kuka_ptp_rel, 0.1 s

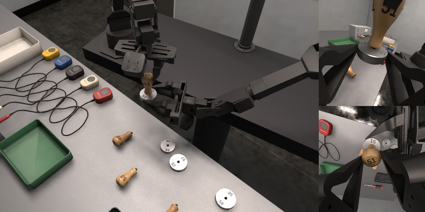R joints 49 22 61 0 97 30, 368 -118 251, 1 1 -100, -32 95 1, 33. L joints 59 37 92 161 40 14, 367 -116 177, 33 -94 -1, -94 -33 -2, 51. Camera 796 194 756, -54 -35 -76, -53 85 -1

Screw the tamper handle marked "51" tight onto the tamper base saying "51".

R: PTP_REL {A1 -0.05, A2 0.00, A3 0.00, A4 0.00, A5 -0.08, A6 12.93}
R: GRIP(23.2)
L: PTP_REL {A1 -0.04, A2 0.00, A3 0.00, A4 0.01, A5 0.00, A6 0.12}
L: GRIP(40.2)
